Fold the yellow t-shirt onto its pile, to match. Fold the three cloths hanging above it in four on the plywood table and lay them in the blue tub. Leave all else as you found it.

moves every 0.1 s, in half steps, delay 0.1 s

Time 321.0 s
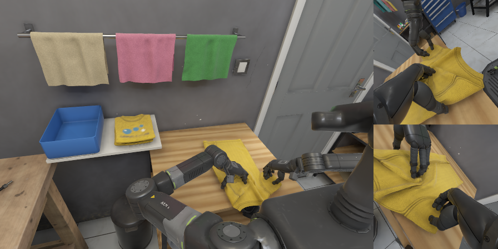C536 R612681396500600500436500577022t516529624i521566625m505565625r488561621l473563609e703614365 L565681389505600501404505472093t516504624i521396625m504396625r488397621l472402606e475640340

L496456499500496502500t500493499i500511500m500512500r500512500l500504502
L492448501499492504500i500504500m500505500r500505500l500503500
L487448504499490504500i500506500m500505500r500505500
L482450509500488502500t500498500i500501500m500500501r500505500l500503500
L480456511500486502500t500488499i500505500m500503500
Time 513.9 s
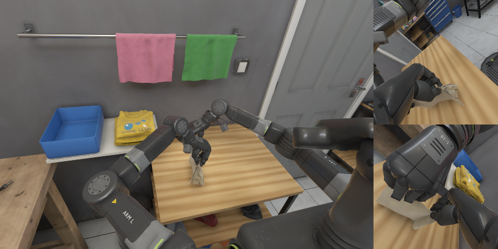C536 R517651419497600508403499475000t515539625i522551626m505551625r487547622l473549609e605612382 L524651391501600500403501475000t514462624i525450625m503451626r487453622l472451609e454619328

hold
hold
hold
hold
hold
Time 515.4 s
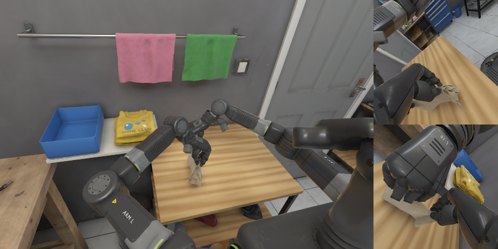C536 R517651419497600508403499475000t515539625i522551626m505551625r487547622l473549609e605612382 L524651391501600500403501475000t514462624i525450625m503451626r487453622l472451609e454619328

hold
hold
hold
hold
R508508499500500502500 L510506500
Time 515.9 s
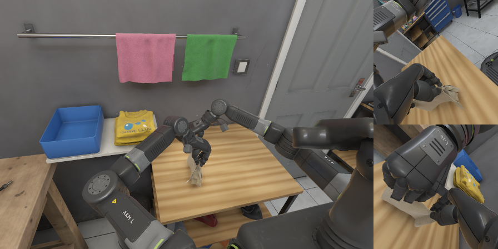C536 R517651419497600508403499475000t515539625i522551626m505551625r487547622l473549609e605612382 L524651391501600500403501475000t514462624i525450625m503451626r487453622l472451609e454619328

R518518503 L518518503500500502500
R531528508499500506500 L530528505499500506500
R541530509499500508500 L539530509499500508500
R549528511498500510500 L549528511498500510500
R553520512498500512500e554524504 L553522512498500512500
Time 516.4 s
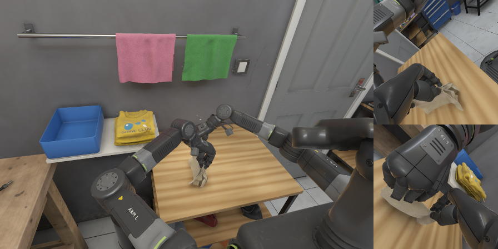C536 R523657420493599507403495475000t515539625i522551626m505551625r487547622l473549609e611617382 L530657393497600499403497475000t514462624i525450625m503451626r487453622l472451609e458621331

R555516512496500513500 L555518510498500514500
R555518512496500513500 L555518512498500514500e548490539
R555520512496500513500 L553520512498500514500e550490538
R553522512498500514500 L551520511498500514500e554490538
R553524512497500516500 L551524509497500516500
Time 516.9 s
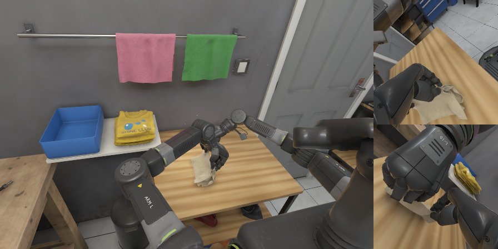C536 R538663424480598504405481476000t515539625i522551626m505551625r487547622l473549609e628626381 L545664397484599495404483476000t514462624i525450625m503451626r487453622l472451609e473619343

R551526509495500515500 L551526509497500516500
R549528511495500515500 L549528509497500516500
R545532510495500515500 L547530511497500516500
R545532510495500515500 L545532510497500516500
R545532508495500515500 L545532508495500515500
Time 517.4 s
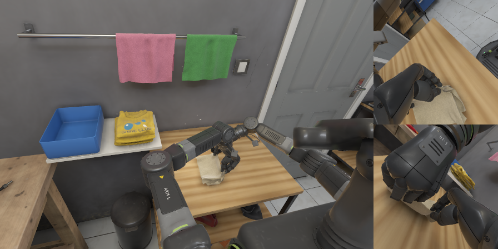C536 R549671427467594500408468477000t515539625i522551626m505551625r487547622l473549609e636633378 L556671399471595492408470476000t514462624i524450625m503451626r487453622l472451609e486619350

R547532509497500516500 L545530508498500514500
R545530508498500514500 L545528508498500514500
R537520509498500510500e507508493 L537520507498500510500
R527510507e502500498 L528512505
R514502502500498502500e500498500 L512504502502500502500
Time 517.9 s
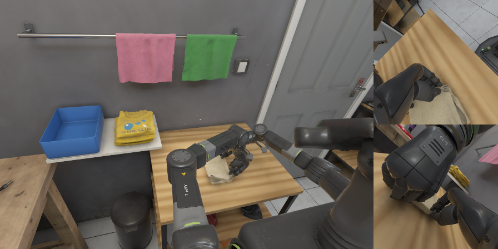C536 R561678430456590498413457478000t515539625i522551626m505551625r487547622l473549609e641639374 L567678402460591489412459478000t514462624i525450625m503451626r487453622l472451609e506620354

L502500498
R498498498
hold
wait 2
R496498497
hold
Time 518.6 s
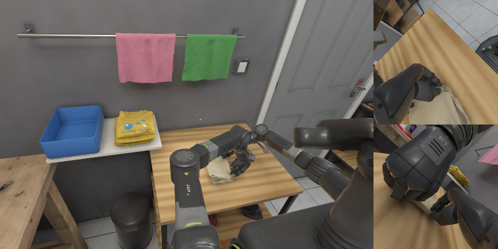C536 R561678430456590497413456477000t515539625i522551626m505551625r487547622l473549609e641640375 L568678402460591489412458477000t514462624i524450625m503451626r487453622l472451609e507620355

R496498497
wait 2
Rt504529486i498483492m500492496r500501500l499501500 Lt505471487i495513494m501508495
R498496498t502517493i499494497m500501499r500507500l498508501 Lt503483493i496505497m501499498r500492501l498493501
Rt501495499i500511501m500514501r499517501l498516501 Lt502504499i498490500m501487500r499480502l499484501
Rt501484500i501518499m500518500r500519500l500522500 Lt502517501i500479501m501484500r499480500l501477500
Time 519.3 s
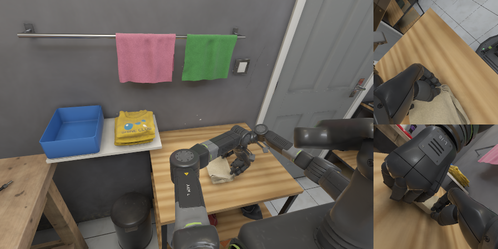C536 R561678430456590497413456477000t515540624i521555626m504555625r487554622l471557610e641640375 L568678402460591489412458477000t513460623i522445626m503446625r487444623l471444610e506620355

Rt500480501i500517500m500516500l501516499 Lt502519501i499483500m501481500r501487499l502483499
Rt500486501i500512499m500510500r501508499l501506499 Li499487500m500488500r501493499
Rt500495500i500504500m500504500r500506499l501504499 L498496498t500505500i500497499m500494500r501495499l500497500
Lm500499500r500497500l500499500
Rr500503500 Lt500499500
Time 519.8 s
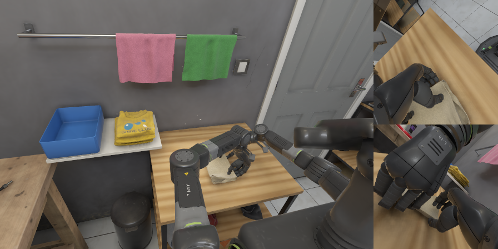C536 R561678430456590497413456477034t515522624i521572626m504571626r487570621l472572609e641640375 L568678402460591489412458477036t515479625i521428625m504428626r488429622l472426609e506620355

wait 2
R498496498
R498494498 L500496498
R500492498 L502494498
R504492499 L504492499
R508492499 L508492499
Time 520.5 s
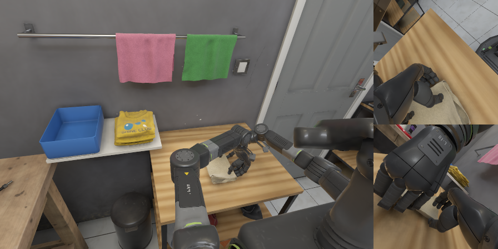C536 R561677430456590497413456477034t515522624i521572626m504571625r487572622l473574609e642639375 L568678403460591489412458477034t515478624i521429625m504428626r487428622l472427609e507619355

R512492500 L512492500
R518490503 L516490503
R520486504 L518488503
R520480504 L522482504
R520474502 L520474504
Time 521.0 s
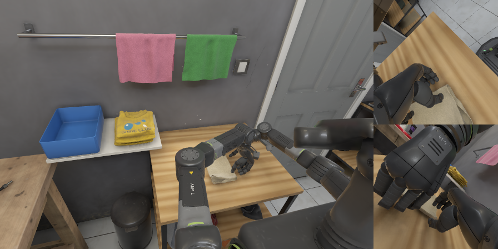C536 R566675432456590497413456477034t515522624i521572626m504571625r487572622l473574609e644638375 L573675404460591489412458477034t515478624i521429625m504428626r487428622l472427609e512618355

R518464501 L518464501
R512462500 L512462500
R504474499 L506476499
R500492498
hold
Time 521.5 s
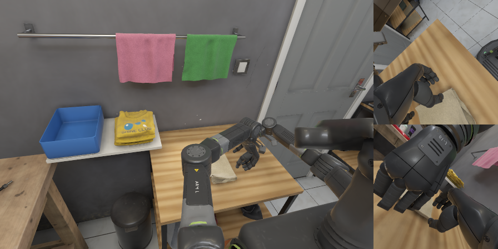C536 R569669432456590497413456477034t515522624i521572626m504571625r487572622l473574609e646636375 L576669404460591489412458477034t515478624i521429625m504428626r487428622l472427609e515615356

hold
L498496498
hold
hold
L496496497
Le500492500
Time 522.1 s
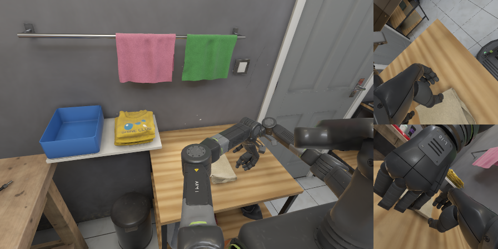C536 R569669432456590497413456477034t515522624i521572626m504571625r487572622l473574609e646636375 L576669405460591489412458477034t515478624i521429625m504428626r487428622l472427609e515615356

hold
hold
R511488498500504498500 L494490497501494494500
R527476497499510496500 L491482496502488490500
R543462496499514494500 L485470495504480487500
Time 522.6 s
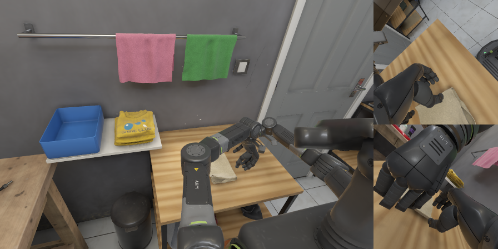C536 R570668432456590498413457478034t515522624i521572626m504571625r487572622l473574609e647635375 L576668404461591489412459476034t515478624i521429625m504428626r487428622l472427609e514614356

R552456493499518494500 L481464494507474483500e440486495
R558454494499522494500 L474464495508470481500e430486491
R556456492497522493500e565472475 L474470495507468483500e437490491
R553458489497522495500 L474480497508468487500
R549458489499524496500 L474488499508468489500
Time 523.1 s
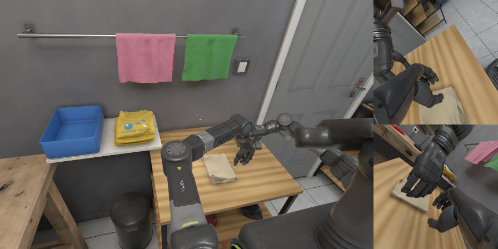C536 R583658432462592503408462494034t515522624i521572626m504571625r487572622l473574609e663630369 L571661404477597487415474454034t515478624i521429625m504428626r487428622l472427609e498611354

R548460484497526495500 L472494499506466489500
R546462482496526497500 L469496501506466491500
R544462482496526497500 L468498506507466493500
R542466479496528497500 L468498508507466493500
R540466479498528500500 L465498512507466493500
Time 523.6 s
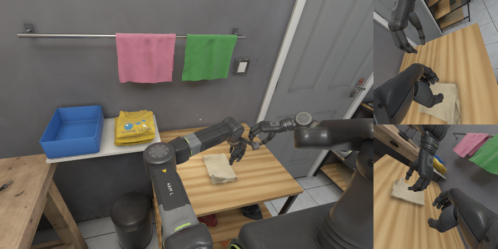C536 R596649428466594509408465516034t515522624i521572626m504571625r487572622l473574609e678624360 L564660405489599489432484429034t515478624i521429625m504428626r487428622l472427609e486612351

R539468477498528500500 L463498516507466495500
R533470474496528499500 L465498516507466497500
R531474473496530499500 L465498516504466499500e487492494
R525478476498524500500 L469498515504472501500
R516484480500518500500 L475498512502480500500
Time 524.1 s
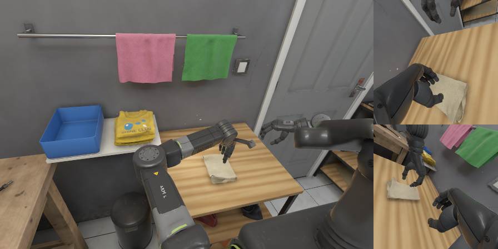C536 R607641422470594516416466543034t515522624i521572626m504571625r487572622l473574609e691615346 L555660410497600492459492409034t515478624i521429625m504428626r487428622l472427609e480611348

R506492489 L487498506500490500500
hold
R500496498500500500500
R498496498 L501498496
L501498496
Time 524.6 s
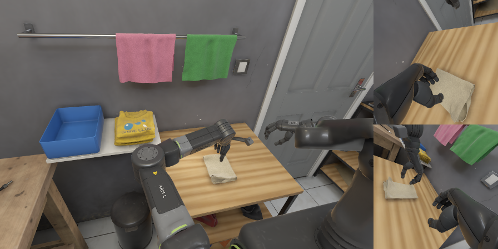C536 R609639421471594517419466548034t515522624i521572626m504571625r487572622l473574609e693614344 L553660411497600492465492407034t515478624i521429625m504428626r487428622l472427609e479611348

hold
R498498498
L498500498
hold
L498500498
hold
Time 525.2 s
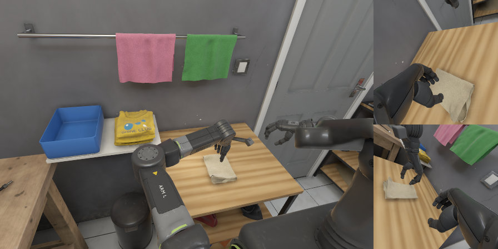C536 R609639421471594517419466548034t515522624i521572626m504571625r487572622l473574609e692615344 L553660411497600492465492407034t515478624i521429625m504428626r487428622l472427609e480611348

hold
hold
L497498506500492500500t500506500i500495500m500495500r500494500l500494500
L494502513502486500500
L492506521502476498500
L489512526500470498500
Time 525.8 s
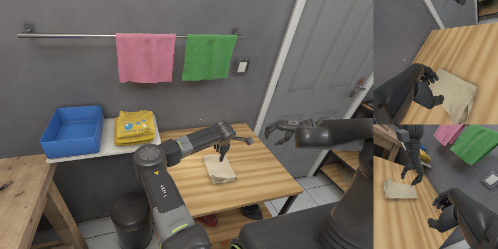C536 R609639421471594517419466548034t515522624i521572626m504571625r487572622l473574609e692615344 L552661413497600493471492405043t515482624i521424625m504424626r487423622l472421609e480611348

L488516530500468500500
L490518531502468500500
L490520531502466500500
L490524531502466500500e534506512
L488526530502466500500e535506510
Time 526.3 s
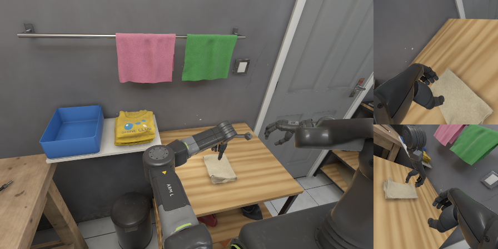C536 R609639421471594517419466548034t515522624i521572626m504571625r487572622l473574609e692615344 L550667423500600493504493400045t515483624i521424625m504423626r487422622l472421609e488614351

L488526530504468501500
L491534525504474501500
L495540517504480501500
L496536509
L498528502
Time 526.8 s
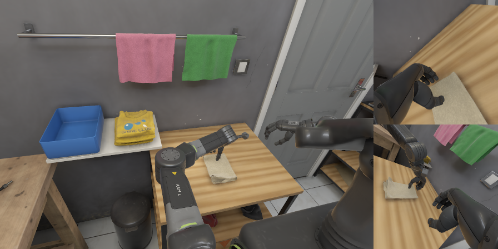C536 R609640421471594517419466548034t515522624i521572626m504571625r487572622l473574609e692614344 L548676429501600495525495403045t515483624i521424625m504423626r487422622l472421609e495618353

L498514498
hold
hold
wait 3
L498496500
L498496500500498500500
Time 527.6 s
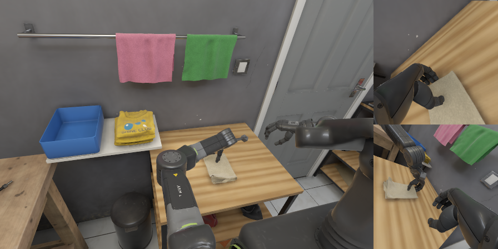C536 R609639421471594517419466548034t515522624i521572626m504571625r487572622l473574609e692614344 L548678429501600495524495403045t515483624i521424625m504423626r487422622l472421609e496620353

L498496498
hold
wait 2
L498500498
L498502498
L498504498
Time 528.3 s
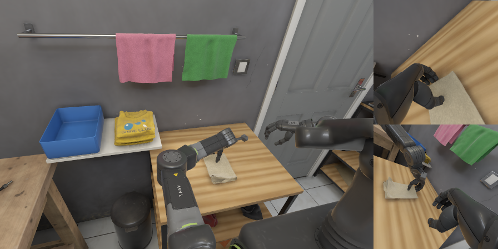C536 R609639421471594517419466548034t515522624i521572626m504571625r487572622l473574609e692614344 L548678429501600495525495403045t515483624i521424625m504423626r487422622l472421609e496620353

L498504498
hold
hold
hold
L498498498
L498502498
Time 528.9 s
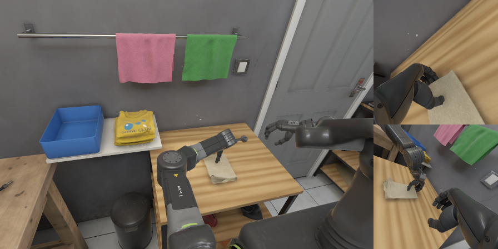C536 R609639421471594517419466548034t515522624i521572626m504571625r487572622l473574609e692614344 L548679429501600495525495403045t515483624i521424625m504423626r487422622l472421609e496620353

L498504498
L498504498
L500504498
L501504496
L499502496
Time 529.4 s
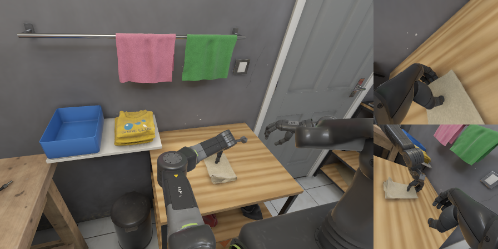C536 R609639421471594517419466548034t515522624i521572626m504571625r487572622l473574609e692614344 L548681429501600495525495403045t515483624i521424625m504424625r487422622l472421609e496621353

hold
L498502498
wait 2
Lt500493500i500504500m500505500r500505500l500505500
L499504496
Li500504500m500505500r500506500l500505500
Lt500495500i500504500m500505500r500506500l500505500
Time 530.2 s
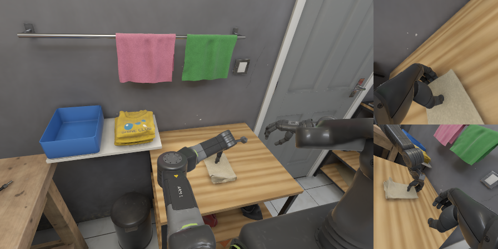C536 R609639421471594517419466548034t515522624i521572626m504571625r487572622l473574609e692614344 L548681429501600496525495403039t515480625i521426625m504427625r487426622l472424609e496621353

Lt501495500i500504500m500505500r500506500l500505500
L498504498t501495500i500504500m500505500r500506500l500505500
Lt501494500i500504500m500505500r500506500l500505500
Lt500493499i500504500m500505500r500506500l500505500
Lt500493499i500504500m500505500r500506500l500505500
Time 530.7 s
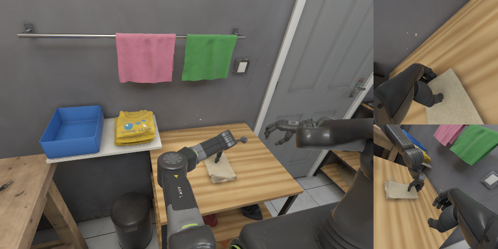C536 R609639421471594517419466548034t515522624i521572626m504571625r487572622l473574609e692614344 L548681429501600495525495403028t515476625i521431625m504435625r487436622l472433609e496621353

Lt501493499i500505500m500505500r500506500l501506500
Lt501494500m500505500r500506500l501506500
Li500505500m500505500r500506500l500506500
Lt501495500i500505500m500505500r500506499l500505500
Lt501493500i500505500m500506500r500506499l500505500
